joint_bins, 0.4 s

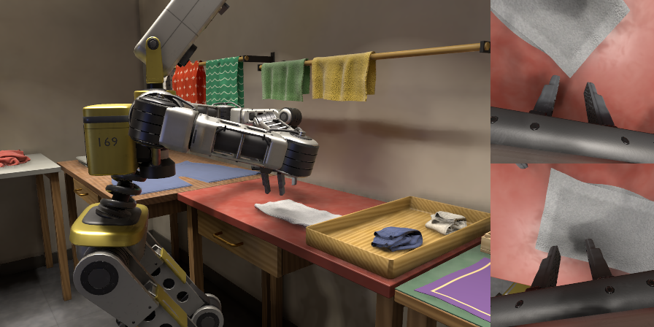R joints 75 7 -82 104 66 -88 42, 370 88 834, 17 21 -96, 79 -61 0, 37. L joints 80 48 -82 101 89 -90 -75, 438 194 835, -6 -9 -99, -79 62 -1, 37. Torso joints 318. Base. Camera 105 -1037 1130, 15 97 -18, 99 -16 -2

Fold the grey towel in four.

122 102 123 125 108 111 197 92 126 124 126 131 125 124 84 92 128 128 128 128
